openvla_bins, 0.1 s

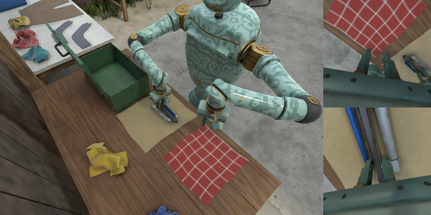R -5 -17 1047, 2 59 81, -79 50 -35, 21. L 200 71 767, 4 59 81, -93 -28 24, 28. Base. Camera 863, -2 -59 -81

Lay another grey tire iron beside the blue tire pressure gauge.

130 128 116 127 126 127 142 128 128 128 128 128 128 66 128 128 128
